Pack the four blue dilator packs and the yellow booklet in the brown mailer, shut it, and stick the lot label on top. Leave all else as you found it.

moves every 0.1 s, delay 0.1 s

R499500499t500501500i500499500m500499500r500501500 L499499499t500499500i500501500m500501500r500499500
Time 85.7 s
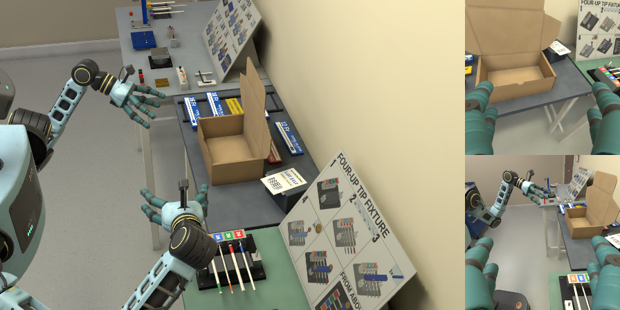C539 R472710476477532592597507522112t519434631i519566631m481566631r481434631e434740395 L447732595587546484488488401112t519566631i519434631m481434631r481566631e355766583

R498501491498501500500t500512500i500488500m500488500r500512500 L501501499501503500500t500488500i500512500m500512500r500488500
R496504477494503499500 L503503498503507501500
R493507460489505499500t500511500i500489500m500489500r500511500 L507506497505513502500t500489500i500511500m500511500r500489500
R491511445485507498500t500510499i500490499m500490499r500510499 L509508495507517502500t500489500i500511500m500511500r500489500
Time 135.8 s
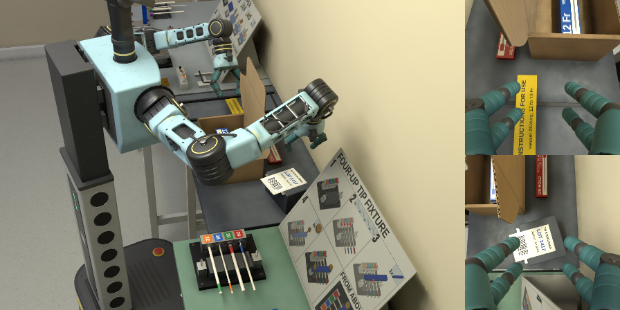C539 R551730556491591541598500521051t519466631i519533631m481533631r481467631e491699497 L506763669513584447403500476051t519533631i519466631m481467631r481533631e430742717

L511503506505500501500
hold
hold
hold
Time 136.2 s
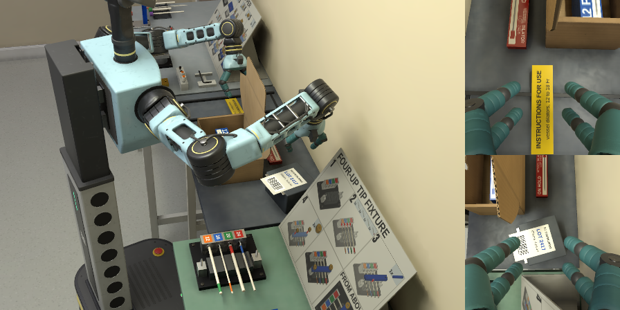C539 R550730556491591541598500521051t519466631i519533631m481533631r481467631e491699497 L510764672511587452403500477051t519533631i519466631m481467631r481533631e434740716

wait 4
L499500501
hold
hold
hold
L499512498
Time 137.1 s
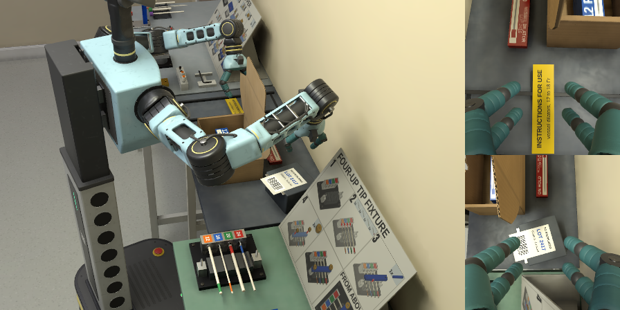C539 R551730556491591541598500521051t519466631i519533631m481533631r481467631e491699497 L511765672511587453403500476051t519533631i519466631m481467631r481533631e434740716

L499525497
L499536497e494510498
L499538498
L498535499
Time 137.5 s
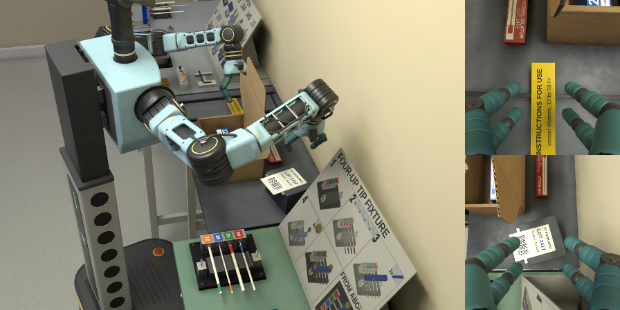C539 R551730556491591541598500521051t519466631i519533631m481533631r481467631e491699497 L511773671511587453403500477051t519533631i519466631m481467631r481533631e432743715

L498528500
L498518500
hold
hold
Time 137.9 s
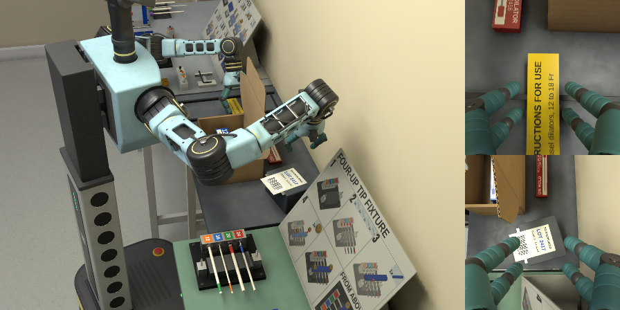C539 R550730556491591541598500521051t519466631i519533631m481533631r481467631e491699497 L511782671511587453403500477051t519533631i519466631m481467631r481533631e431746715

Lt500495500i500505500m500505500r500495500
Lm500505500
Lt500495500i500505500
Lt500495500i500505500m500505500r500495500
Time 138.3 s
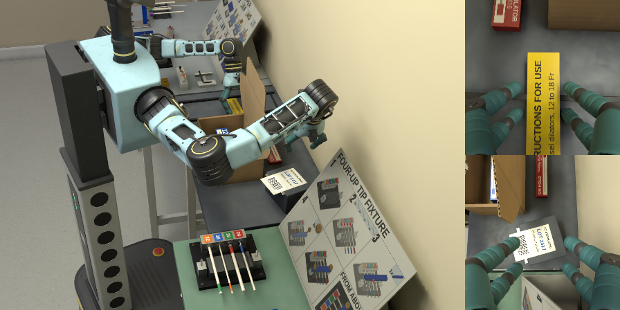C539 R550730556491591541598500521051t519466631i519533631m481533631r481467631e491699497 L511782671511587453403500476044t519529631i519470631m481468631r481532631e431746715

Li500504500m500505500
Lr500495500
L499501500500500500500m500502500r500499500
Lt500495499i500507498m500507499r500492499
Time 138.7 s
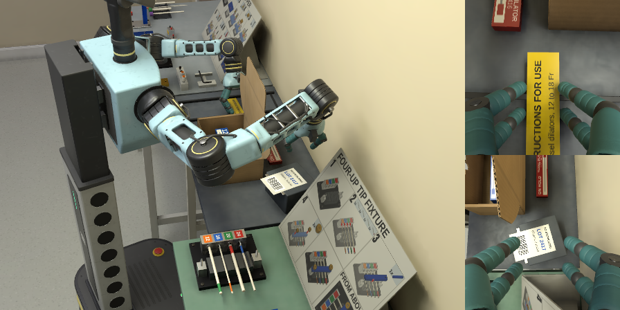C539 R550730556491591541598500521051t519466631i519533631m481533631r481467631e491699497 L511782671511587453403500476036t519525631i519474631m481471631r481529631e431746715

L499500500t500491498i500514496m500514497r500486497
L499491500t500490497i500516495m500517496r500483496
L499480500t500504501i500496501m500502500r500498500
L499467500r500498501
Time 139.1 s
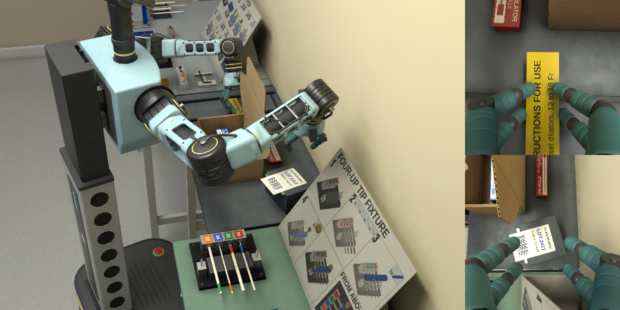C539 R551730556491591541598500521051t519466631i519533631m481533631r481467631e491699497 L511779671511588453403500476015t519517629i519486628m481473631r481527631e431745715

L498462500
L498464500m500503500r500496500
L498471500
L499482500r500495499
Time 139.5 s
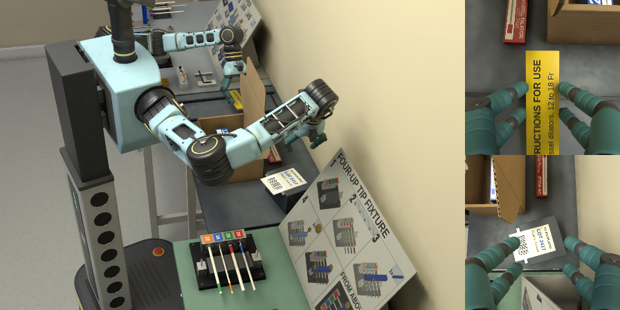C539 R550730556491591541598500521051t519466631i519533631m481533631r481467631e491699497 L511768671512588453403500476034t519525631i519475631m481472631r481528632e433741716

Lm500504500r500495499
hold
Lm500505499r500494499
hold
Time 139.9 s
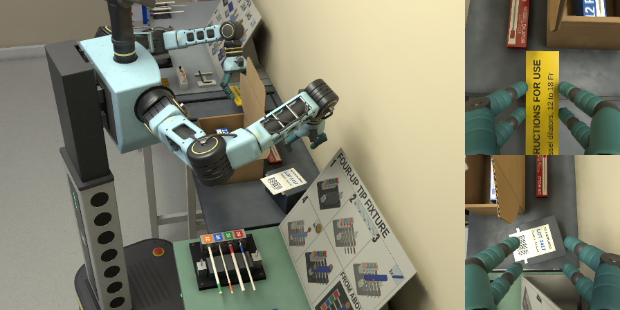C539 R551730556491591541598500521051t519466631i519533631m481533631r481467631e491699497 L511766671511587453403500476034t519525631i519475631m481472632r481527632e434741716

Lm500506499
L491497501r500494499
L479493503m500507499
L466488498501499499500r500493499
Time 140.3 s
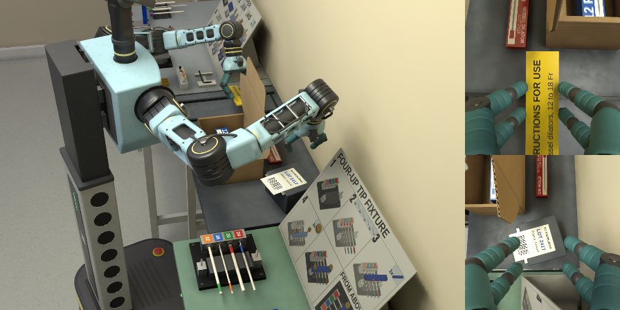C539 R551730556491591541598500521051t519466631i519533631m481533631r481467631e491699497 L509765671512587453403500476034t519525631i519475631m481473632r481527632e432741717

L458483486502499499500r500493498
L458481471504500500500m500507498
L464481457505501501500m500508498r500492498
L473482447506501502500
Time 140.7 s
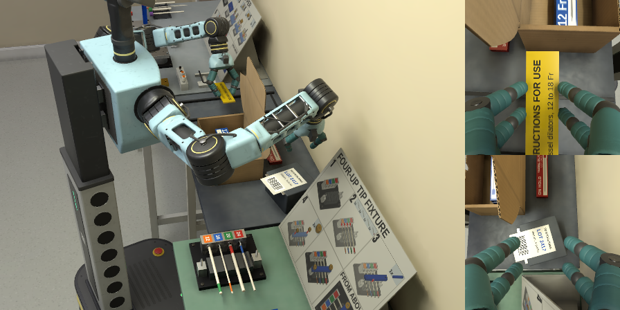C539 R550729556491591541598500521051t519466631i519533631m481533631r481467631e491699497 L496759664513589457403502475034t519525631i519475631m481473632r481527631e426740720

L483485440506501502500
L493487437505501502500m500508498r500492498
L500490435504501502500m500509498
L507492436503500502500r500491498
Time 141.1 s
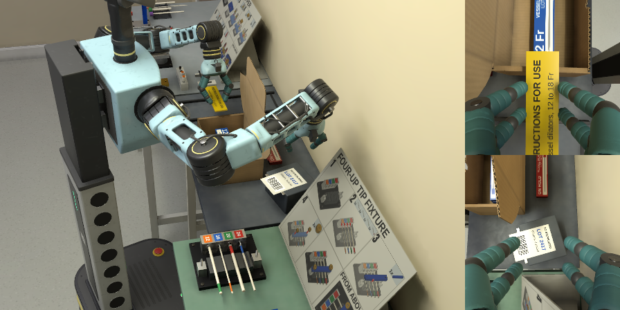C539 R550730556491591541598500521051t519466631i519533631m481533631r481467631e491699497 L492756646511592462403502476034t519525631i519475631m481473631r481527631e435739716

L511494436502500501500
L515497437502501501500
L517501438502501500500m500510497
L517510441r500490498
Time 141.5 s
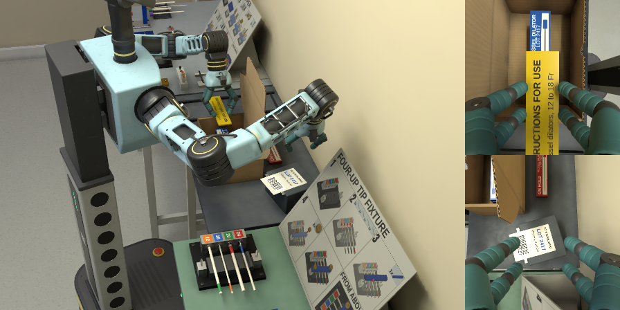C539 R550730556491591541598500521051t519466631i519533631m481533631r481467631e491699497 L497754622508594466403500477034t519525631i519475631m481473631r481527631e456736699

L516521445501500500500
L513530456
L509535469m500510497
L505534482500500499500m500511498r500489497e501509489
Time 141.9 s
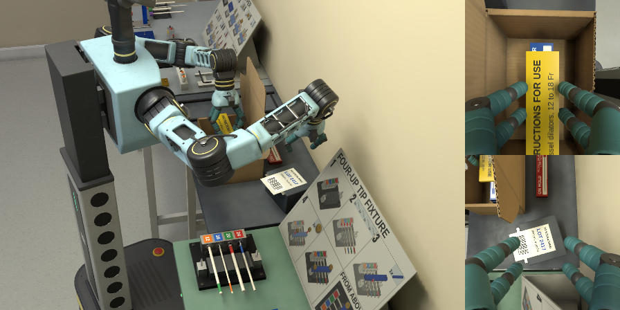C539 R551730556491591541598500521051t519466631i519533631m481533631r481467631e491699497 L502763606507594468403499477034t519525631i519475631m481473631r481527631e463737687

L502530491
L500521497
L499512500r500489497
Lt500510500i500490501m500501499r500499499
